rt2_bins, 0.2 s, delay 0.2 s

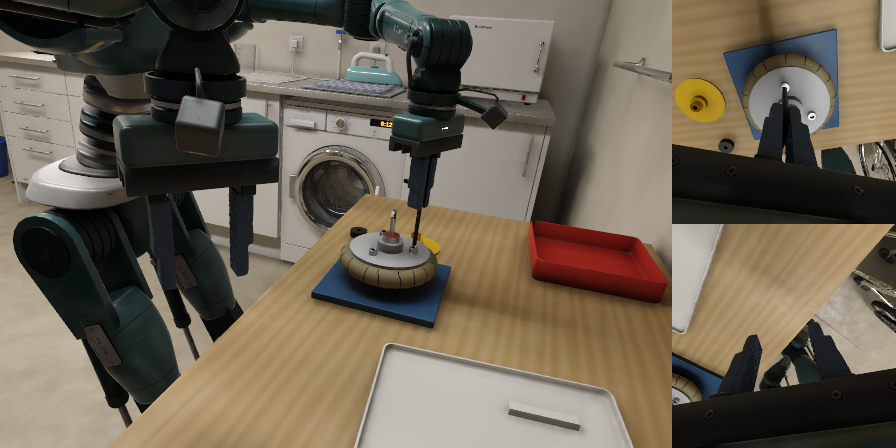R 307 -410 182, 0 0 -100, -77 -64 1, 49. L 483 -81 151, -1 -1 -100, -56 -83 1, 5. Base. Camera 463 -737 371, -14 91 -38, 98 17 6

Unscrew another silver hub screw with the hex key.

0 128 128 128 128 128 128 142 128 128 127 128 128 128 255 128 128 128
